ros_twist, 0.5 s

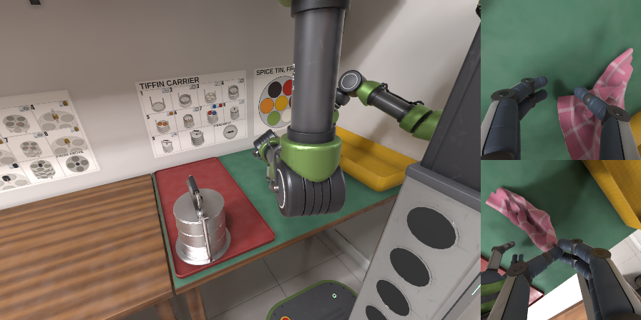R 371 -120 178, 0 0 -100, -64 -77 0, 0, tips 0 -5 141, 12 4 144, -12 3 143. L 424 47 50, 17 -18 -97, 68 -69 25, 40, tips 0 29 146, 12 -29 147, -12 -28 146. Base. Camera -228 466 570, 80 -33 -50, -40 -92 -4

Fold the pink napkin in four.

right_twist: {linear: {x: 0.000, y: -0.001, z: 0.026}, angular: {x: 0.00, y: 0.00, z: 0.00}}
right_gripper: {position: 0.000}
right_thumb: {thumb_x: 0.000, thumb_y: 0.000, thumb_z: 0.000}
right_index: {index_x: 0.000, index_y: 0.000, index_z: 0.000}
right_middle: {middle_x: 0.000, middle_y: 0.000, middle_z: 0.000}
left_twist: {linear: {x: -0.031, y: -0.022, z: -0.003}, angular: {x: -0.27, y: 0.09, z: -0.03}}
left_gripper: {position: 0.040}
left_thumb: {thumb_x: 0.000, thumb_y: 0.000, thumb_z: 0.000}
left_index: {index_x: 0.000, index_y: 0.000, index_z: 0.000}
left_middle: {middle_x: 0.000, middle_y: 0.000, middle_z: 0.000}
cmd_vel: {linear: {x: 0.000, y: 0.000}, angular: {z: 0.000}}
